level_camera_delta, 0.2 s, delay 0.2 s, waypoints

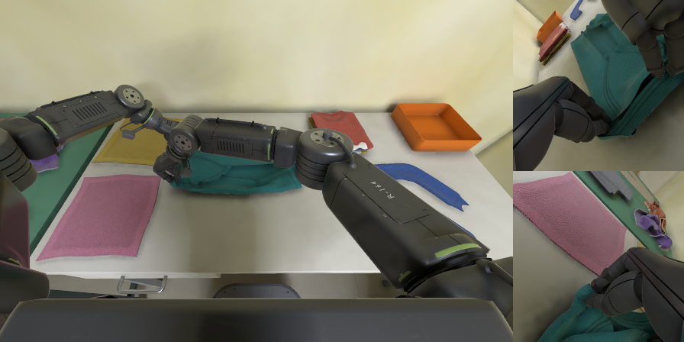R -248 486 313, 0 100 0, -100 0 0, 0, tips 12 32 105, 18 42 106, 4 42 106, -11 38 103, -24 40 92. L -251 487 439, 0 100 0, -100 0 -4, 0, tips 11 -36 104, 18 -43 106, 2 -41 104, -10 -38 102, -23 -40 92. Base. Head 0 54. Camera 1311, 0 81 58, 100 0 0

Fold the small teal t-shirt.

R514470500499500500500t506539475i496476487m501488493r500500500l500501500 L515471500500500500501t507462474i497523487m502510494r500500500l501500500 B501500500
